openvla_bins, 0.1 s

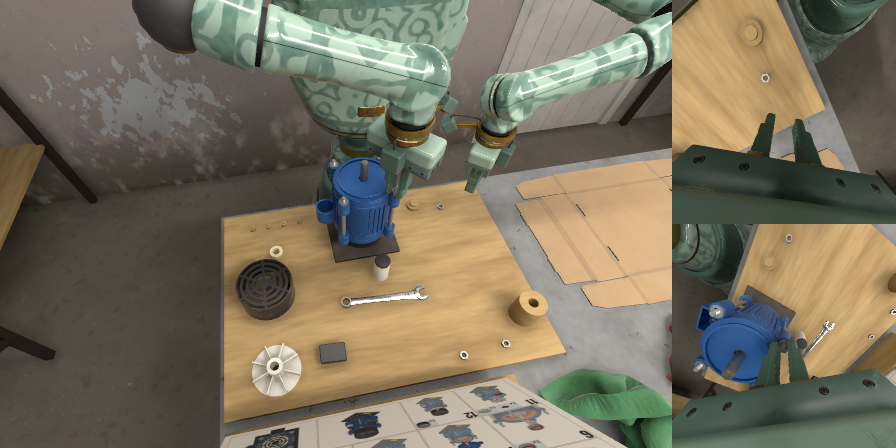R 105 -63 619, 1 58 81, 80 48 -36, 12. L 297 -91 769, 3 58 81, 54 -69 48, 25. Base. Camera 1483, -2 -59 -81

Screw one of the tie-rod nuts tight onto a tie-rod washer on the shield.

128 128 128 129 154 164 0 128 128 128 128 128 128 59 128 128 128
